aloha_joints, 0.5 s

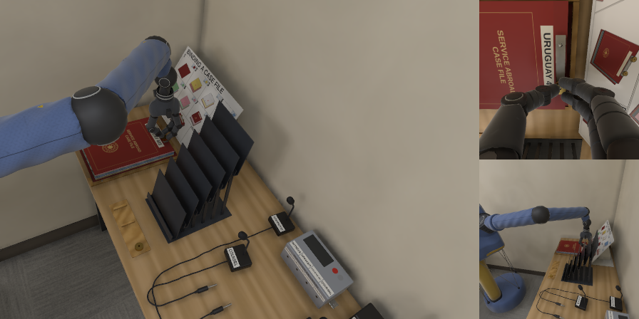R joints -53 114 37 72 -76 20 154, 707 -825 65, -1 1 -100, 48 -88 -1, 0, tips 0 -10 173, 15 8 175, -15 15 177. Torso joints 576. Base. Camera -248 -946 1014, 67 -13 -73, -1 -98 18
[-0.931, 1.998, 0.641, 1.258, -1.331, 0.342, 2.679, 0.00, 0.000, -0.010, 0.173, 0.015, 0.008, 0.175, -0.015, 0.015, 0.177, 0.576, 0.000, 0.000, 0.000]

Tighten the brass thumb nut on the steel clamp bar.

[-0.939, 1.996, 0.640, 1.261, -1.319, 0.338, 2.680, 0.11, 0.000, -0.022, 0.176, 0.015, 0.021, 0.178, -0.015, 0.021, 0.178, 0.575, 0.000, 0.000, 0.000]
